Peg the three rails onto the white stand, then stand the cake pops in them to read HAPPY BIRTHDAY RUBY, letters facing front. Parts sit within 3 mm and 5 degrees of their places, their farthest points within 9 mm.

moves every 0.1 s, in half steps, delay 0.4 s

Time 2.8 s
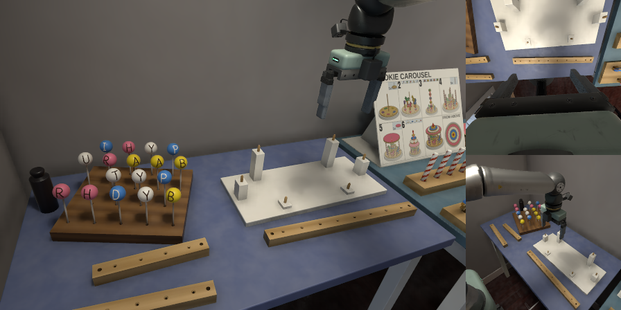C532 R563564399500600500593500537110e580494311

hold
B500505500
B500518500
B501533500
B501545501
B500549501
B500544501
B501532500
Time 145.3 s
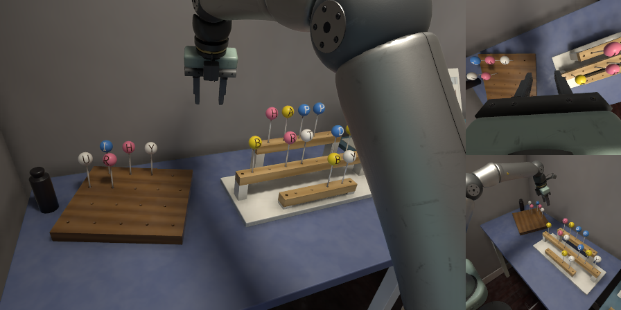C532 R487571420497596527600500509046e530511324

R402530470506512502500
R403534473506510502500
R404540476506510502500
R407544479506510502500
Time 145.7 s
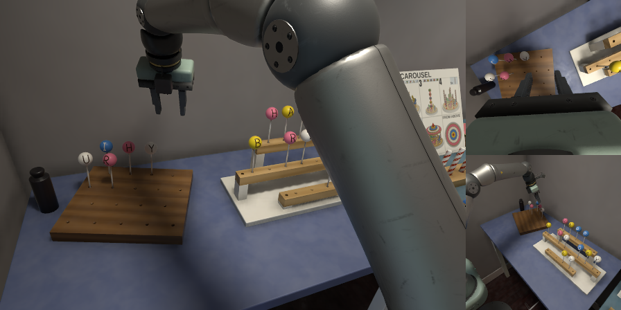C532 R465576413499595531600501499046e518514321

R415552486504508501500
R432560497504506501500
R457560507
R480550512502502501500
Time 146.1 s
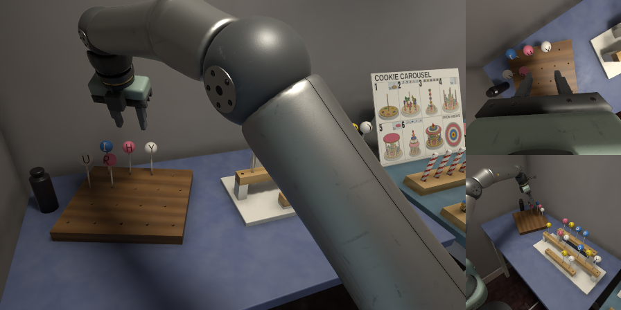C532 R444584407501594535600503491046e505524320

R495536513
hold
hold
hold
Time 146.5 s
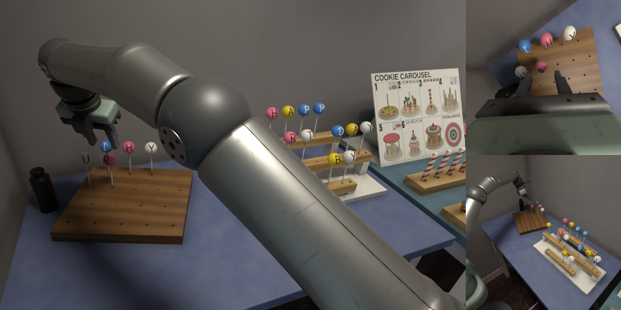C532 R429596405502593538599503486046e494539323

hold
R502516507
R501532513
R501540515
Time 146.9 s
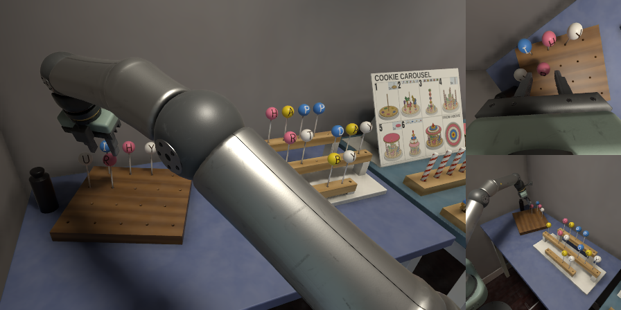C532 R428601407502593538599504485046e493542324

R501536515500500500497
R501530513
R501524509500500500497
R500512504
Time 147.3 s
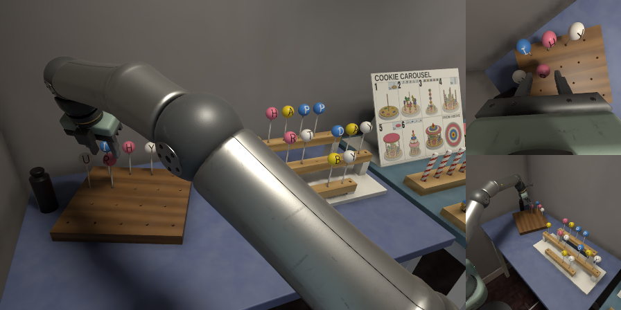C532 R428604409502593538599504485046e493543325

R499504502500500500497
R500500500
R500500500500500500497
hold
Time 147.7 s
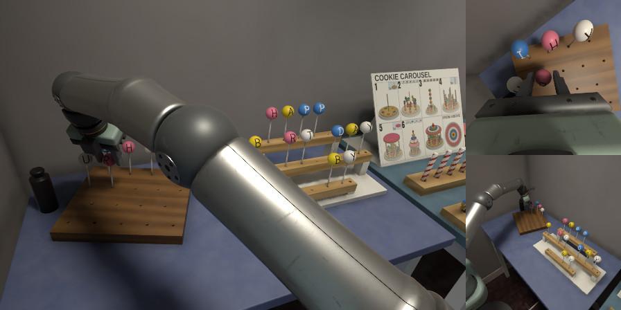C532 R428611411502593538599504485040e492547327

R500500500500500500497
R500496500
R500482500
R502464501
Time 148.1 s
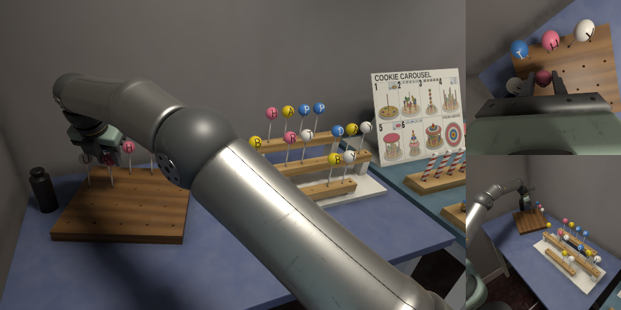C532 R428612412502593538599504485034e492548327

R508450501500498500500
R519442501500496500500
R546440498500494500500
R572444498500492500500
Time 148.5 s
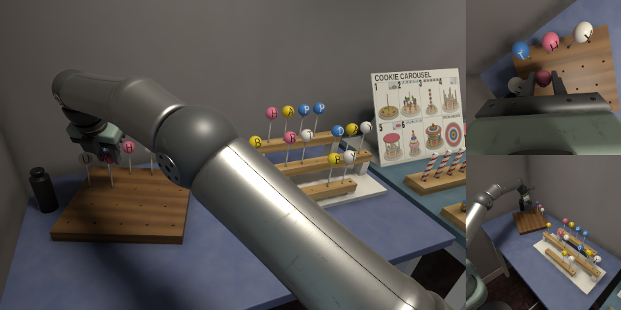C532 R428609412502593538599504485033e492548327

R589452496500490500500
R597462495501488498500
R599468493501486498500
R599474493500486500500
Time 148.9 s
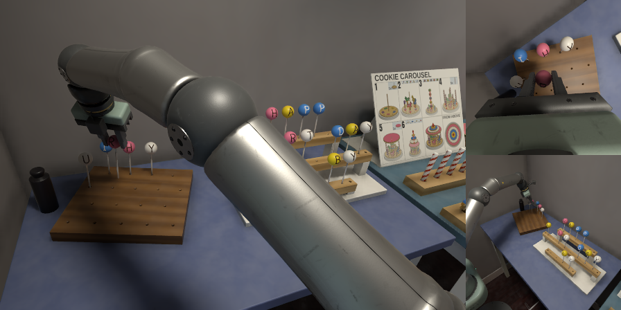C532 R436597412501593538599504489033e497538325

R602480492498484499500
R602482490499484497500
R602484490501484498500
R601488490500484500500
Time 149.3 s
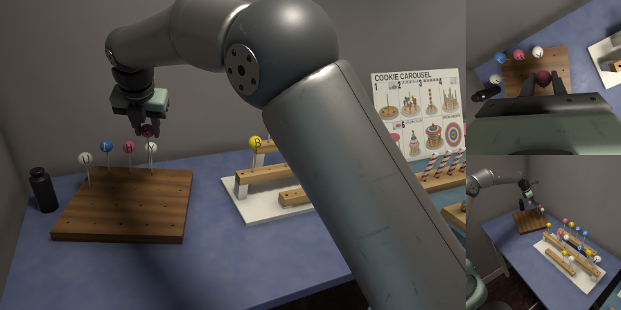C532 R457588410497592539600504499033e511518319

R604490491498484499500
R604492493499484497500
R602494492500482500500
R604496491500482500500
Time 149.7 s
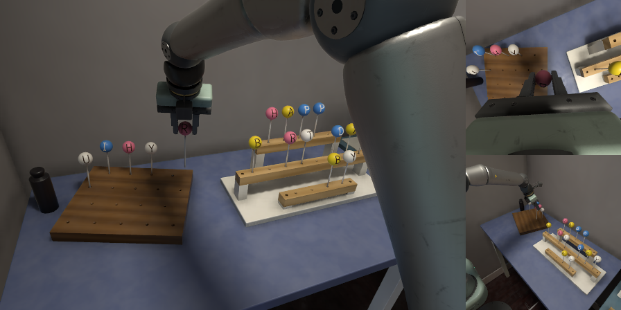C532 R479585408493592538599503511033e527505313

R604498493501484498500
R602502497501486498500
R603506499498486499500
R604510502498486499500
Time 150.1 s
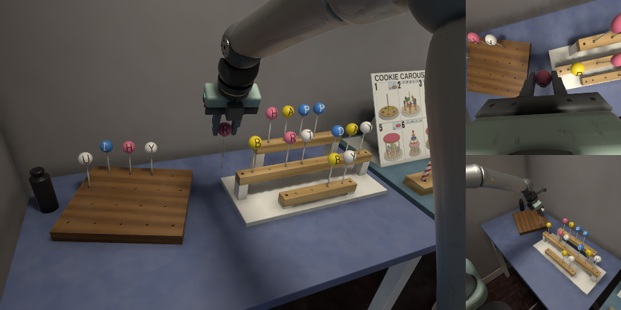C532 R503583407488592537597503524033e542498308

R600516507500486500500
R597526510501488498500
R583540508501490498500
R562552505500492500500
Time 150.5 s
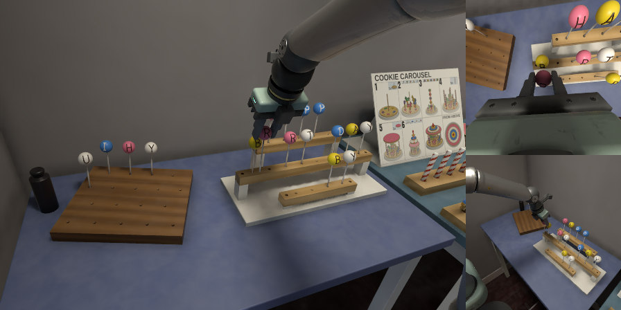C532 R526584406485592535594502535033e552495304

R536552501
R515546499501498498500
R503526499501498498500
hold
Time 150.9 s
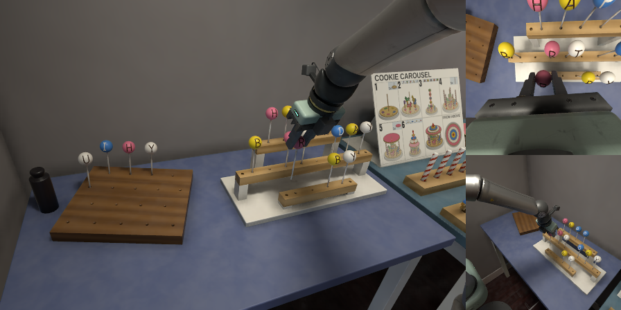C532 R545591408482592534590502543033e559495306

hold
hold
hold
R500508500
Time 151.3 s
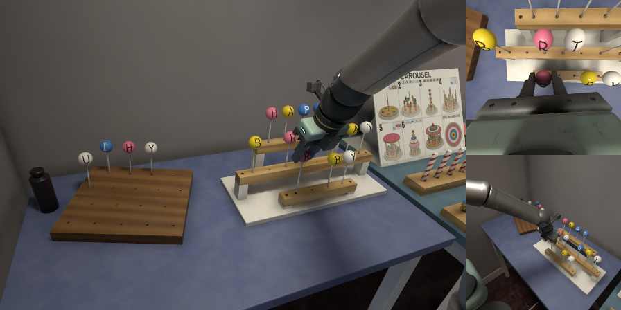C532 R548599408482592534589501545033e561497311

R499516502
R499520502
R498520499
R499522497
R501524498
R501516498
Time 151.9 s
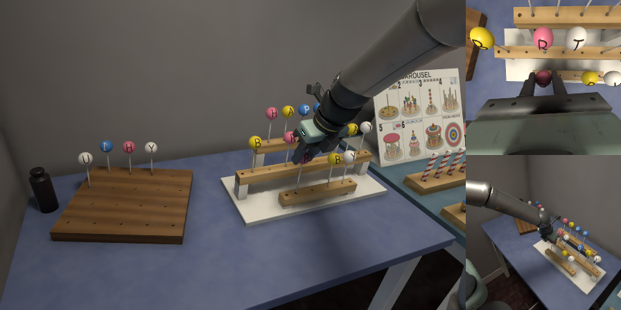C532 R548601408482592534589501545033e561497312

R500506500502500501500
hold
hold
R500504500498500499506
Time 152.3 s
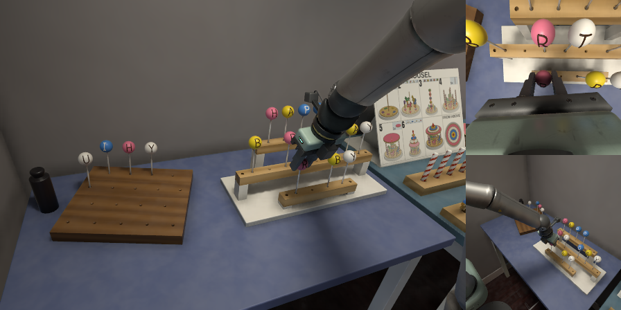C532 R548606407482592534589501545033e561498314

hold
R500496500
R501474496
R503452493
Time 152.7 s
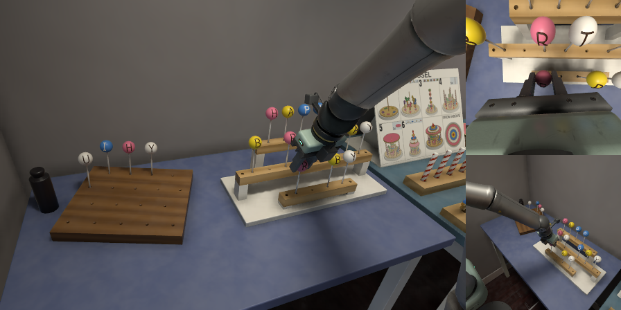C532 R548606407481592535589501545033e561498314

R499440491
R488436493
R460438499498502499500
R431444506496502499500
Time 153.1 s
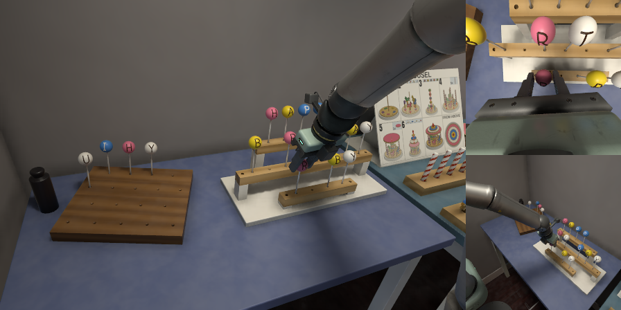C532 R548604407482592534589501545039e561498313

R412456511496502499500
R404468516496502500500
R398482520496502500500
R397490522496502500500
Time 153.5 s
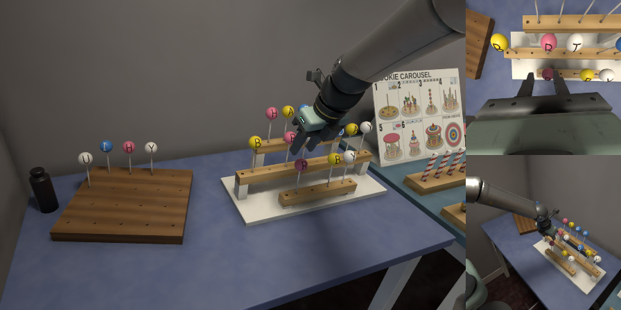C532 R545590406482592534590501544039e559495306

R397496522494502500500
R397500522494504498507
R397504522496504499500
R396504520496502500500
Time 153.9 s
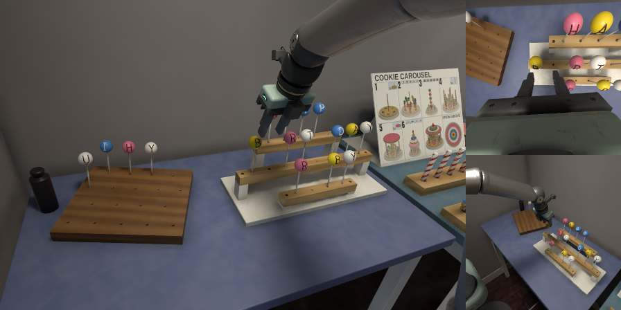C532 R524583409483594531590502543039e553496308

R398508520494502500500
R396510520494502500500
R396512520496502500500
R398514518497502501500
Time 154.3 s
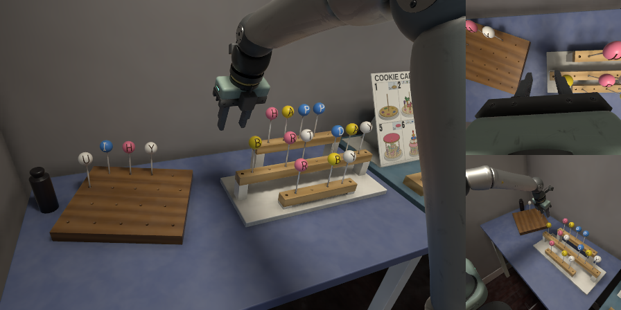C532 R501583414485595528591503540046e543502317

R398522520496502500500
R402530520496502499500
R417542521498502499500
R434550520499502502500
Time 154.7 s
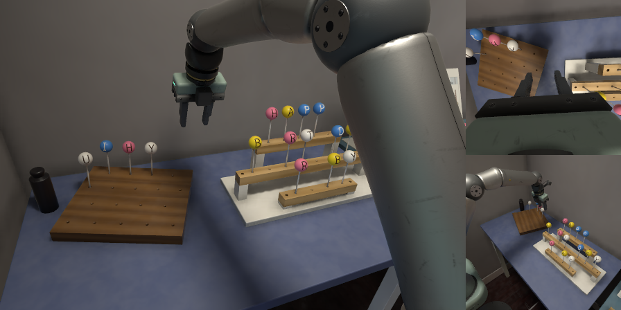C532 R478584418486596523592504539046e530512327

R461552517
R482546512500500500500
R495526507500500500500
hold
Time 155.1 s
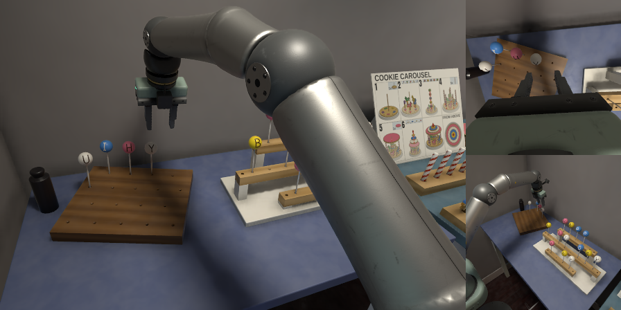C532 R457591422487597521593505537046e516529336

R500500500
hold
R500504500
R499516504
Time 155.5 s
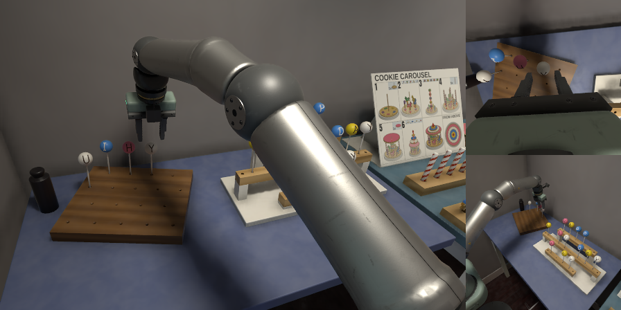C532 R451601425487597520593505536046e512538340

R495530507
R495538509
R495536509500500500497
R495532507500500500496
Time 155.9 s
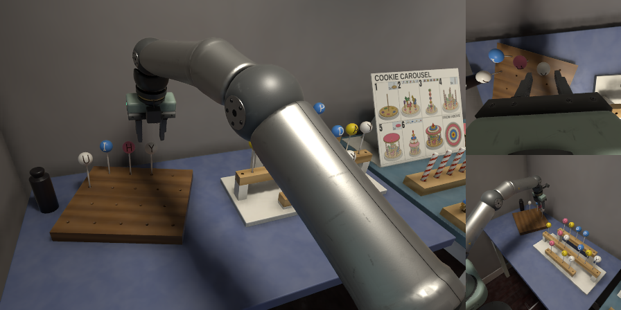C532 R451601425487597520593505536046e512538340

R498526506
R499514502500500500497
hold
R500500500500500500497
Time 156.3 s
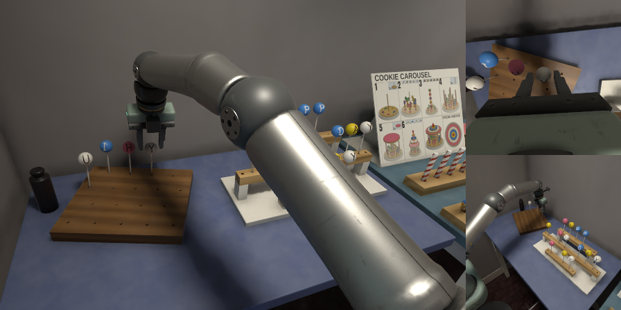C532 R450609427487597520593505536042e511542342

hold
R500500500500500500497
hold
R500496500
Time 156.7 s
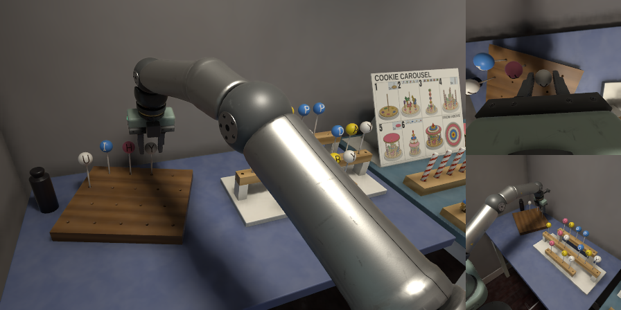C532 R450612428487597520593505536036e510544343

R500480500500500500497
R502462501
R509444504500500500496
R522432504500500500509
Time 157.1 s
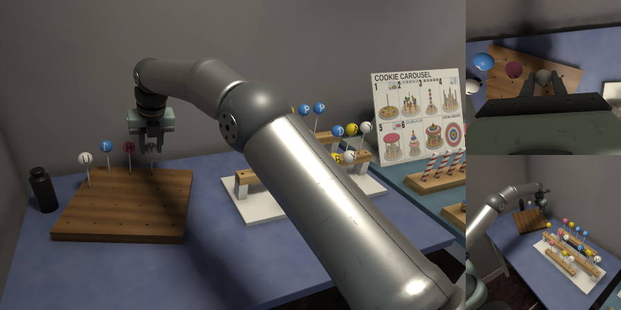C532 R450612427487597520593505536033e510544343

R545426507
R568424507
R583432508
R589438509
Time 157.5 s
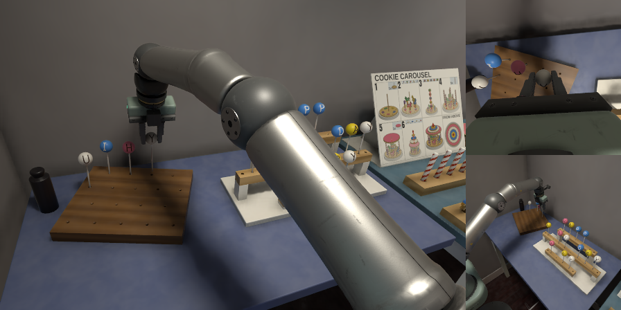C532 R451602428487597520593505536032e511543342

R593444510
R595448509499500497500
R596454507
R597458504
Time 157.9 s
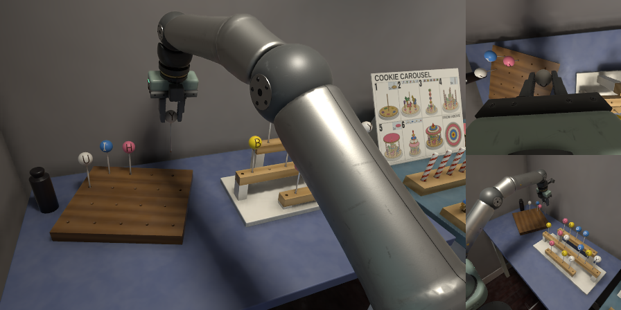C532 R467587430487597520593505536033e519532340

R601460499501500498500
R602462497
R603466495
R604468491499502497500
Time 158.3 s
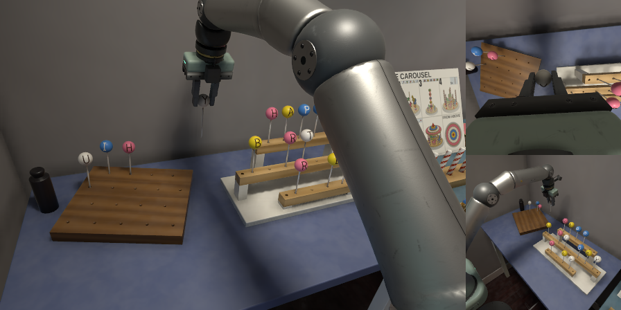C532 R488576432488597520593504536033e531521338

R604472487
R602476486
R604478487
R606478486499500497500
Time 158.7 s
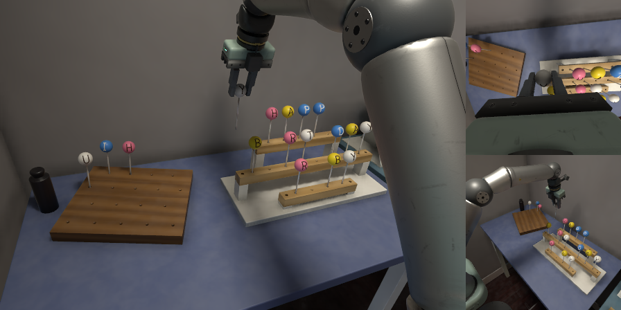C532 R511568431488597520593504536033e542512333

R607482490
R607486496
R606492509501500498500
R603496523
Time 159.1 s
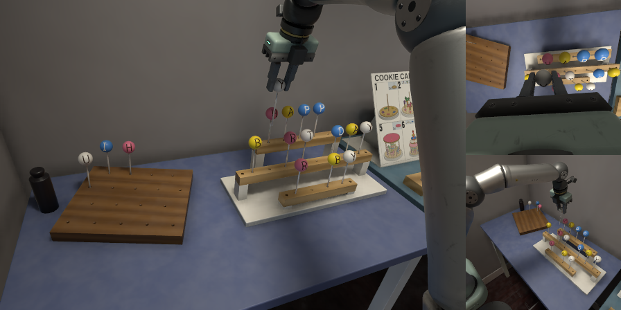C532 R534562428489597520593503536033e552506327

R590506544
R577518562
R559530579501500498500
R543538588
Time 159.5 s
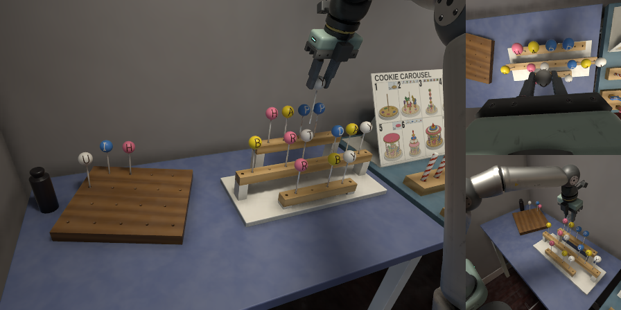C532 R557559428491597520593501536033e560504325

R533552581501500498500
R528560567
R517554539
R505544515
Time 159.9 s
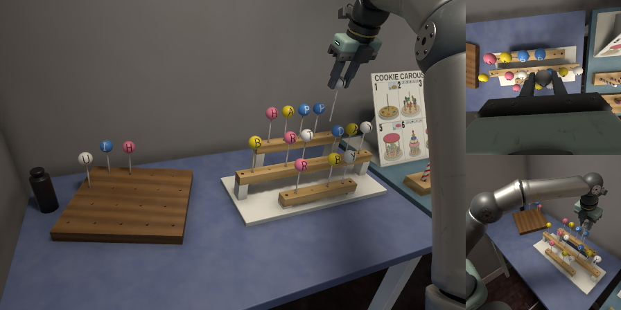C532 R573564442491598520593501536033e567515339

R500524500
R500508500
hold
R500500500
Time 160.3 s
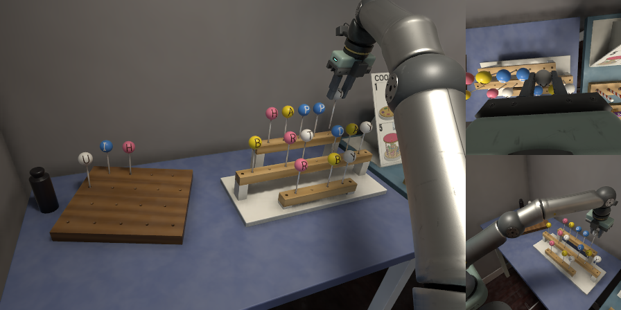C532 R578576454492598520593501536033e571534354

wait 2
R500508500
R498516499501502498500
R498518499
R498518499
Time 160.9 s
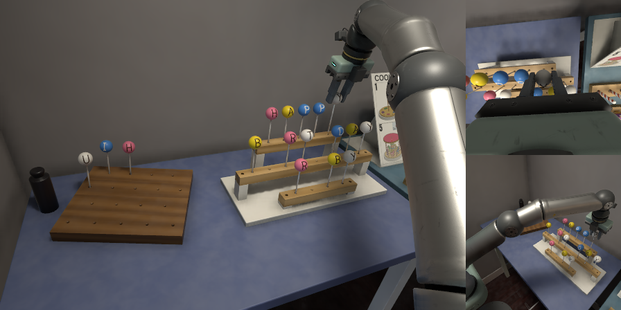C532 R578578454492598520593500536033e571534354

R500524500
R501524498
R501514498
R500504500
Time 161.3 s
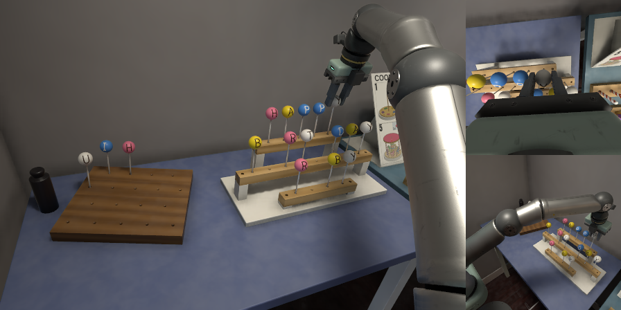C532 R578581454493598521594499535033e570532353

hold
hold
R500504500500500500510
R500504500500500500506
